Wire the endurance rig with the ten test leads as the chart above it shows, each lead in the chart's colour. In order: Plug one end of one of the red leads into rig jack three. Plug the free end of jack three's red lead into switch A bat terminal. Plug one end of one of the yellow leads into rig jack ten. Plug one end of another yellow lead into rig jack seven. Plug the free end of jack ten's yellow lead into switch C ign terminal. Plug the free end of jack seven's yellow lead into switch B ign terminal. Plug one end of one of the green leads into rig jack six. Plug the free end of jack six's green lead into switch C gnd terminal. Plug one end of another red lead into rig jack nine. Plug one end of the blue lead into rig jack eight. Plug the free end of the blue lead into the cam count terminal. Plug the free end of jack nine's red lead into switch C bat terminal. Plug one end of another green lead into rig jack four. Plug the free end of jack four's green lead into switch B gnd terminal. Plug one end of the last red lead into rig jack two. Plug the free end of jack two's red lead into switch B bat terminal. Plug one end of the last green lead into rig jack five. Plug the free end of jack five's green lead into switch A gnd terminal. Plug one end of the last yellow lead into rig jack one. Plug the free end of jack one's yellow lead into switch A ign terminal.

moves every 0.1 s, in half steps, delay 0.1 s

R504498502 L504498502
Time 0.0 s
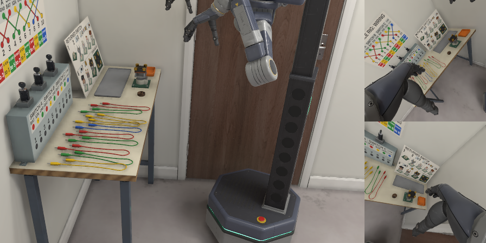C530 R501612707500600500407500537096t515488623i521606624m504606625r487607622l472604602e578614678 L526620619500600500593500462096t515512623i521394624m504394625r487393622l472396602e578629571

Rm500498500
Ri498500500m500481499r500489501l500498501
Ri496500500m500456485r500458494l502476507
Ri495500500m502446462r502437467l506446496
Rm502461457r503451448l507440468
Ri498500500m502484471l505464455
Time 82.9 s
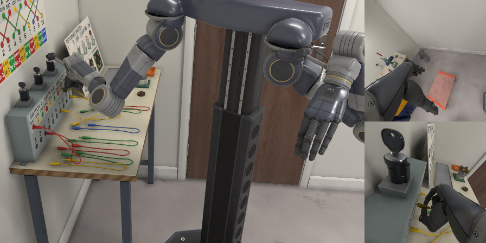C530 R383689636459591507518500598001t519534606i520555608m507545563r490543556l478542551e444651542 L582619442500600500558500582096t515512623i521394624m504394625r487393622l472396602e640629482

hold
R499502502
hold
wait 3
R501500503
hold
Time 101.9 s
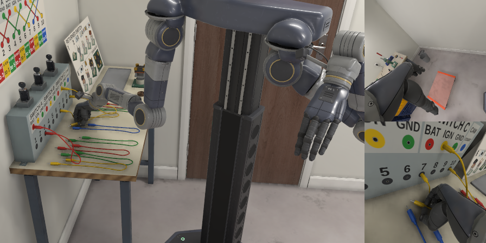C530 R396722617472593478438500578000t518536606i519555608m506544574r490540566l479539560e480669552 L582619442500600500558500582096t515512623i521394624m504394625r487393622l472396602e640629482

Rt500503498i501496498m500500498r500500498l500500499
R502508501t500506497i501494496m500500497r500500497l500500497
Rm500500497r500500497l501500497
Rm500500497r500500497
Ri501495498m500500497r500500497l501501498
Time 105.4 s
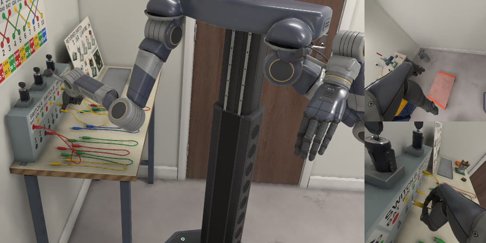C530 R388692602461592502506500600000t517537607i519553608m507545563r490543556l478542551e463651520 L581619442500600500558500582096t515512623i521394624m504394625r487393622l472396602e640629482

R489500504
R490498502
R490498502
R494496499
R495492498t502506497
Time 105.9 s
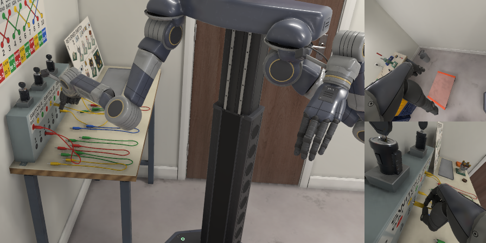C530 R386692602462592503506500600000t516537607i519553608m507545563r490543556l478542551e461650520 L582619442500600500558500582096t515512623i521394624m504394625r487393622l472396602e640629482

R495488496t502508496i501493495
R495486496i502492495
R494488493t503510495i502490494
R493488492t503511494i502489493
Ri501488492
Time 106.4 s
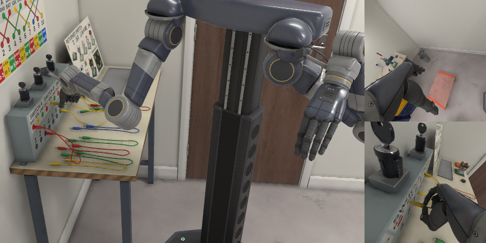C530 R386689601462592503507500600000t517538607i520554609m507545563r490543556l478542551e461649520 L582619442500600500558500582096t515512623i521394624m504394625r487393622l472396602e640629482

hold
hold
Rt502511494
hold
R491498500
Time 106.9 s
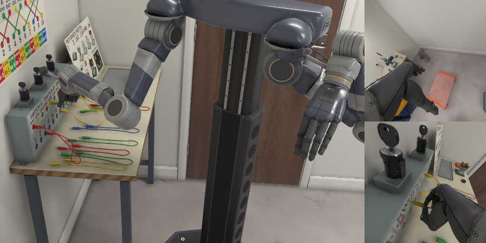C530 R385689601462592503506500600000t517538606i519554609m507545563r490543556l478542551e461649519 L582619442500600500558500582096t515512623i521394624m504394625r487393622l472396602e640629482

R487498500
R481498498
R477498496
R473498496
R471498496499498502500
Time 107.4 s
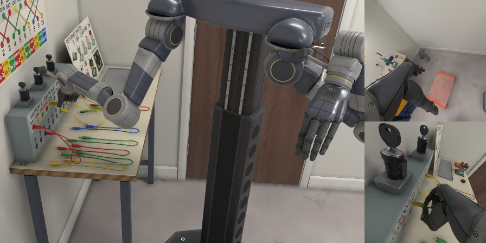C530 R384689601462592503507500600000t515538606i519554609m507545563r490543556l478542551e459648520 L582620442500600500558500582096t515512623i521394624m504394625r487393622l472396602e640629482

hold
hold
R489500495
R497500497
R499500497
